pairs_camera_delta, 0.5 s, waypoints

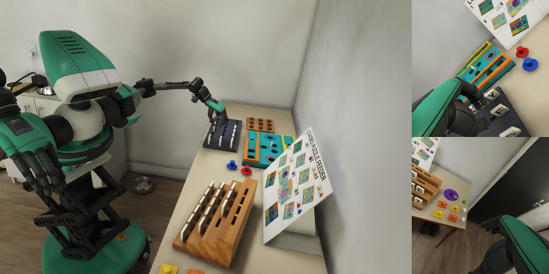R -353 81 607, -7 87 49, 86 30 -42, 96, tips 15 -12 123, 21 106 124, 4 106 125, -13 107 122, -28 104 102. L 56 -66 1403, 2 84 55, -98 -10 19, 20, tips 15 -30 124, 24 -64 126, 6 -64 125, -10 -40 66, -22 -39 59. Base. Camera 755, 7 -87 -48

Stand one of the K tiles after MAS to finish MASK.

R: position x=+0 y=+0 z=+0 | L: position x=-3 y=-50 z=+132 rotation rx=+0.1 ry=-0.9 rz=-0.5 grip=+1 thumb thumb_x=+0 thumb_y=+0 thumb_z=+0 index index_x=+0 index_y=+0 index_z=+0 middle middle_x=+0 middle_y=+0 middle_z=+0 ring ring_x=+0 ring_y=+0 ring_z=+0 little little_x=+0 little_y=+0 little_z=+0 | base forward=+0 left=+0 turn_left=+0.0
